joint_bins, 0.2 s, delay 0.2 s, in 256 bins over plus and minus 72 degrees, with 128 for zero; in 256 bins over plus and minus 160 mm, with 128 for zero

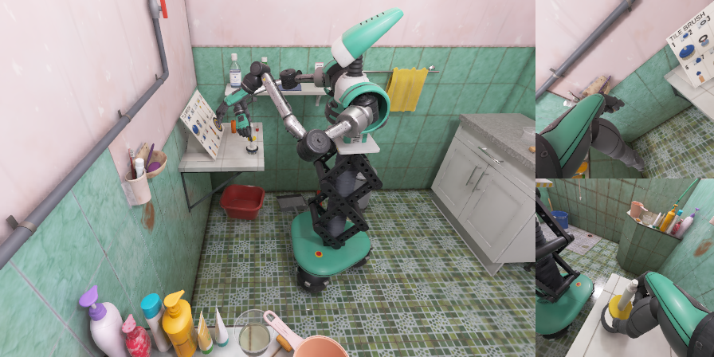R joints 81 37 -94 61 129 -79 -68, 489 -166 922, -35 0 -94, 0 100 0, 29, tips 15 16 124, 15 76 125, 6 44 69, -10 41 61, -21 40 56. L joints 74 41 -39 103 53 -103 38, 538 203 1195, 0 0 -100, -100 0 0, 96, tips 15 12 123, 21 -106 124, 4 -106 125, -13 -107 122, -28 -104 102. Torso joints 317. Base. Camera 435 1240 1660, -2 -81 -59, -100 2 1

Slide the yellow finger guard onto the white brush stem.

128 128 128 127 128 128 128 37 128 128 128 128 128 128 128 128 128 128 128 128 128 128 128 128 128 128 128 128 128 128 255 128 128 128 128 128 128 128 128 128 128 128 128 128 128 128 128 128 128 128
